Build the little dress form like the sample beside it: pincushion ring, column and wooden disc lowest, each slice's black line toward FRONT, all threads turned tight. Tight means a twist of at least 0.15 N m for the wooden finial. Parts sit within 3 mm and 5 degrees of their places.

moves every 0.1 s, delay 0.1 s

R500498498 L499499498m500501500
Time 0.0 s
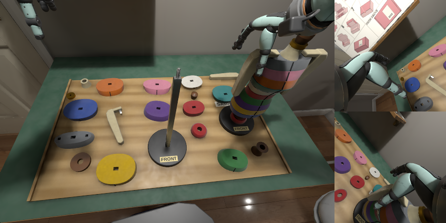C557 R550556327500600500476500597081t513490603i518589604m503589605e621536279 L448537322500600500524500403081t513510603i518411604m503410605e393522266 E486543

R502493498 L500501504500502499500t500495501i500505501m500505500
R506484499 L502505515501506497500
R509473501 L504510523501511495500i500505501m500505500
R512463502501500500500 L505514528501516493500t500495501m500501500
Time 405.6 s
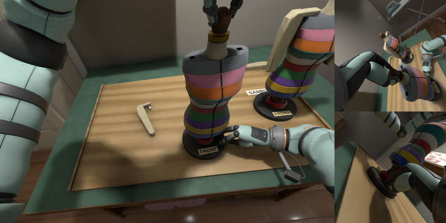C550 R530605308439576524429434527000t510542602i518540605m502545607e597607229 L517522312502600501416502446013t513478604i512442606m505463559e442526313 E518531

Lt494490498i505510497
Lt495489498i505511497
Lt496487499i505511498
Lt497487499i503511498
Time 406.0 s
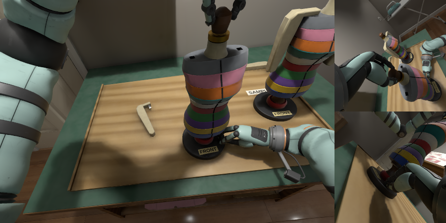C550 R530605308439575524429434527000t510542602i518540605m502545607e597607229 L517522312502600501416502446011t506477604i519444605m505463559e442526313 E518531

Lt499487499i501511498
Lt496497499i503502500
Lt495500499i504498500
Li504497500
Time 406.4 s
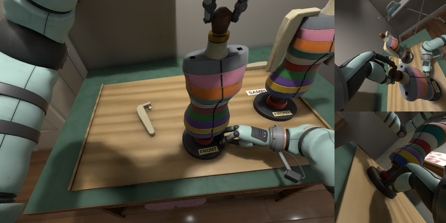C550 R530605308439576524429434527000t510542602i518540605m502545607e597607229 L517522313502600501416502446005t500474605i525449606m505463559e442526313 E518531

Lt501504500i500494500
Lt508507500i492492500
Lt515508500i486492500
Lt515506500i486495500
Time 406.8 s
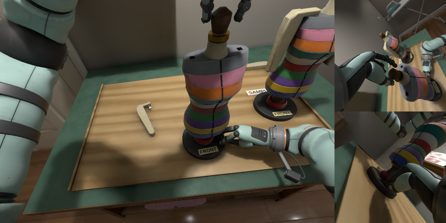C550 R530605308439576524429434527000t510542602i518540605m502545607e597607229 L517522313502600501416502446012t499477604i526443606m505463559e442526313 E518531

Lt510500500i491501500
Lt505494499i497507499
Lt501489498i500511498
Lt499490498i502511498
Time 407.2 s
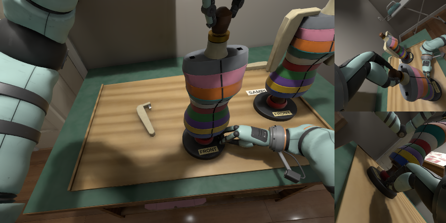C550 R530605308439576524429434527000t510542602i518540605m502545607e597607229 L517522313502600501416502446016t513480604i512440606m505463559e442526313 E518531

Lt498492498
Lt497492498
Lt496491498i503510498
Lt495490499i505510498
